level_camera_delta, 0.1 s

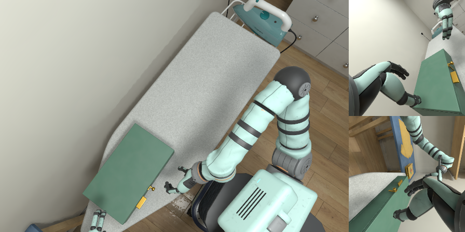R -6 871 13, -47 82 33, -57 1 -82, 50, tips 13 8 105, 18 71 106, 4 71 105. L -227 840 -127, 0 91 41, 0 41 -91, 55, tips 13 -5 104, 18 -73 105, 4 -73 105. Base. Camera 1921, -1 97 25, 100 1 0

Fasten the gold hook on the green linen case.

done
